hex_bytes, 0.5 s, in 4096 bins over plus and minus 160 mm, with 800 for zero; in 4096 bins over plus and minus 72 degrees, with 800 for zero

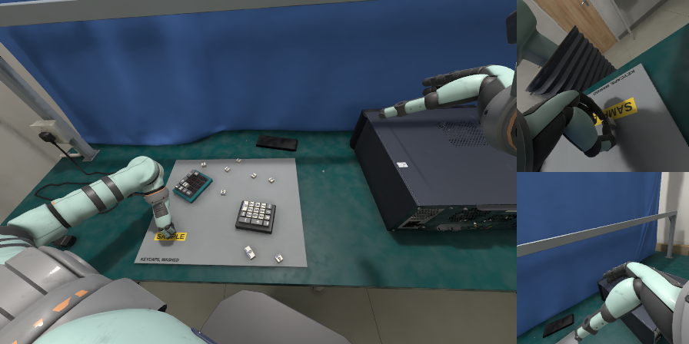R 199 155 247, -45 56 70, 83 -4 56, 81, tips 13 -10 103, 18 89 104, 3 90 105. L -311 576 249, 0 100 0, -42 0 91, 5, tips 15 -26 90, 15 -50 91, 5 -37 59. Base. Camera 595, -5 77 63, 100 6 0

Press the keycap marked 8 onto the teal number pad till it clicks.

8008008008008008000008008008008008008008008008007A587259F8017FF6EEFFF7FF7ED8067FA80E8068017FF7D9800800800
